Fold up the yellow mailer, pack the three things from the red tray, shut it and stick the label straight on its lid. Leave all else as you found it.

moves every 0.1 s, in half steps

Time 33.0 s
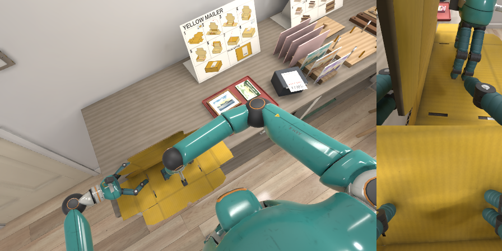C562 R468697304492598515411500454100t500441646i512559647m488558647e540628324 L433679294578539549552504415055t500537646i512465647m488465646e415662195

Rt500505500i500496500m500496500 L460486560448450474500
Rt500499500i500499500m500500499 L443492570438446468500
Rm500501500 L438508564442456470500t500499500i500501500m500502500
Ri500497501 L442526546462474482500t500494499i500505499m500503500
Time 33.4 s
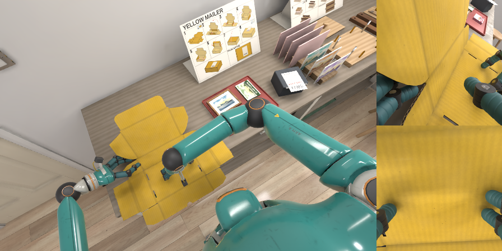C562 R468697304492598516411500454100t500442646i512559645m488557647e540628324 L422679308568547556573461444053t500537646i512465647m488468646e411656204

L452544524480488494500t500488498i500509499m500507499
Ri500497502 L462554500490498500500t500479495i500517497m500514497
L478552474498504502500t500478494i500518496m500517496
L500534444506508502500t500506502i500497501m500495502
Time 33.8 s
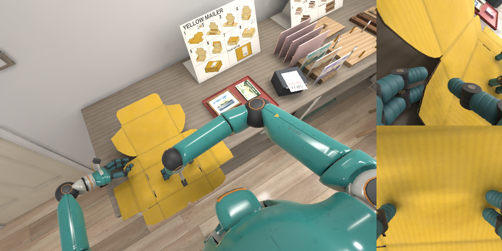C562 R468697304492598516411500454101t500441646i512559645m488558647e540628324 L415690305569549554573457446017t500516641i512481644m488482644e411656210

Ri500496503 L519510426514512506500m500489503
L535488424524520514500t500515504i500489502e503506414
L544470442534524522500i500494501e503502422
L556472462536524526500m500499500e510508438
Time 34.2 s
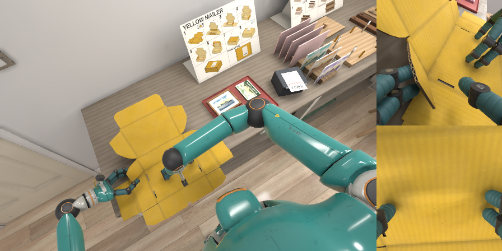C562 R468697304492598515411500454101t500441646i512559646m488558647e540628324 L423686291570547553568478430047t500531645i512465647m488469647e412658193

L564484484532522526500i500501500
L566492513526518520500i500504500
Ri500495503 L562504538518514512500i500505499
L548516560i500505499
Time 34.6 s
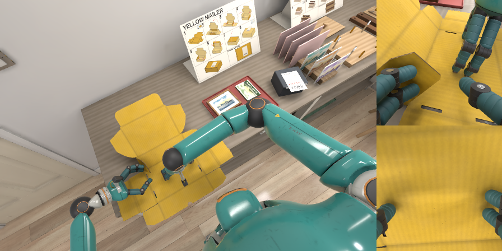C562 R468697304492598515411500454101t500441646i512559647m488558647e540628324 L437685295571547553560500420046t500531645i512468647m488470647e415662190

Ri500495502 L532522560502502502500i500504499
L514514534
Ri500494502 L494500498i500501500
Ri500494502 L470484458m500499500
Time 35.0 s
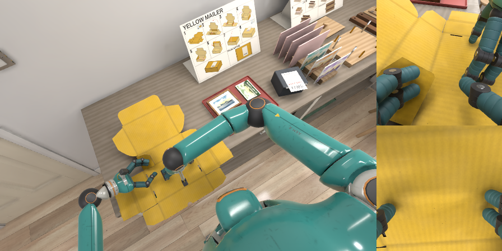C562 R468697304492598515411499454101t500441646i512559647m488558647e540628324 L439687299570547553560500420044t500531645i512470646m488470647e417664196

L449478434502500500500i500499500
L425482433502502500500
L416490435510506506500
L425494425528514518500
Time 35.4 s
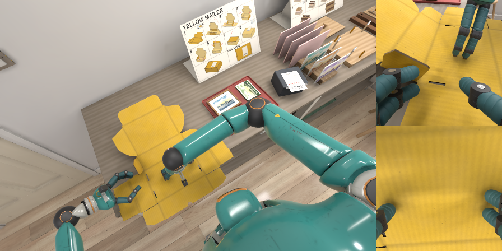C562 R468697304492598515411499454101t500441646i512559647m488558647e540628324 L423683285570546554558508419045t500531645i512469646m488469647e414659186

L447498412544522530500
L473502400560528540500
Ri500493502 L501508400570534549500
Ri500493501 L525518410572536553500
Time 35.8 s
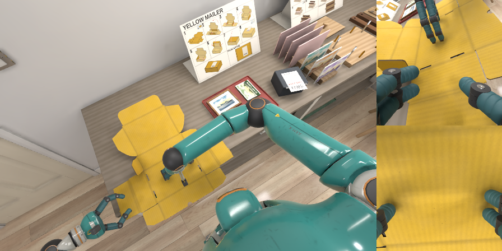C562 R468697304492598515411499454101t500441646i512559647m488558647e540628324 L419684264569541560530559425045t500531645i512469646m488469647e420660169

L539532422570536555500
L545550428568536557500
Rt500501500 L552558440564534554500
Ri500493502 L562554466552530546500
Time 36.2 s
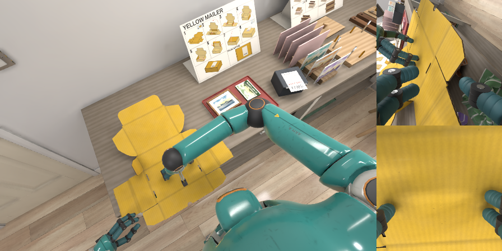C562 R468697303492598515411500454101t500440646i512559646m488558647e540628324 L430694250568538562485591461045t500531645i512469646m488469647e437668157

L576542499538522534500
L594522533520512518500
L598504551504504504500
Ri500492503 L580490549490498492500
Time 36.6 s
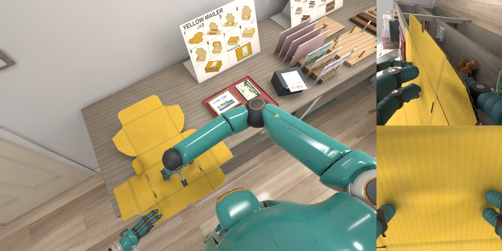C562 R468697303492598515411500454101t500441646i512559646m488558647e540628324 L449697256569537562473593474045t500531645i512469646m488469647e448674156

L546480538476490478500
L512470530456480460500
L488464526440472446500
L478466526434466439500
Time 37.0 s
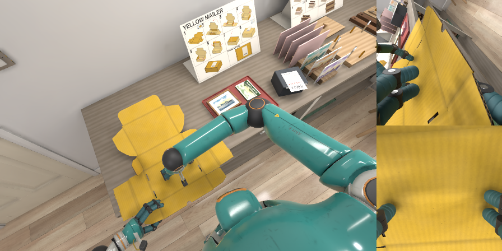C562 R468697303492598515411500454100t500441646i512558646m488558647e540628324 L451691262571538559507580440050t500537646i512469646m488469647e444673159

L476472528434464439500t500495499
L474480532434464441500t500493499
L472486534434462441500t500491499
L470494534432462439500t500491499
